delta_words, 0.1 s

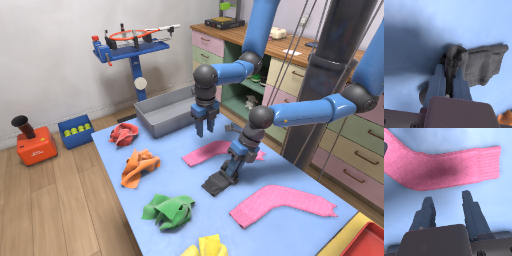R 34 505 628, 0 100 0, -83 0 -56, 40. L 123 585 490, -35 92 -19, -81 -40 -43, 12. Base. Camera 607, -2 62 79, 100 3 0

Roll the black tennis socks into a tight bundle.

R left 1 tipaway 0 L right 2 up 5 away 2 tipaway 2 tipright 4 close 5 B500500500
